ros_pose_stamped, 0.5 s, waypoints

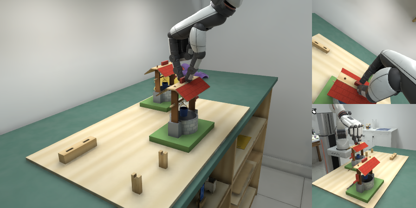R 515 -340 198, 7 -1 -100, 99 -10 7, 0, tips 21 53 176, 23 78 178, 9 63 92, -14 59 81, -31 59 74. Base. Camera 211 282 361, 51 -79 -34, -84 -54 -2
pose: {position: {x: 0.5154, y: -0.3403, z: 0.1977}, orientation: {x: 0.740, y: 0.672, z: 0.022, w: 0.027}}
gripper: {position: 0.0000}
thumb: {thumb_x: 0.0213, thumb_y: 0.0534, thumb_z: 0.1764}
index: {index_x: 0.0229, index_y: 0.0781, index_z: 0.1785}
middle: {middle_x: 0.0094, middle_y: 0.0633, middle_z: 0.0917}
ring: {ring_x: -0.0140, ring_y: 0.0593, ring_z: 0.0814}
little: {little_x: -0.0309, little_y: 0.0588, little_z: 0.0738}
base: {forward: 0.0000, left: 0.0000, turn_left: 0.000}

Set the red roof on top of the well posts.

pose: {position: {x: 0.5153, y: -0.3402, z: 0.1912}, orientation: {x: 0.740, y: 0.672, z: 0.022, w: 0.028}}
thumb: {thumb_x: 0.0222, thumb_y: 0.0598, thumb_z: 0.1745}
index: {index_x: 0.0237, index_y: 0.0721, index_z: 0.1762}
middle: {middle_x: 0.0093, middle_y: 0.0628, middle_z: 0.0923}
ring: {ring_x: -0.0141, ring_y: 0.0597, ring_z: 0.0813}
little: {little_x: -0.0304, little_y: 0.0588, little_z: 0.0737}
base: {forward: 0.0000, left: -0.0002, turn_left: 0.000}
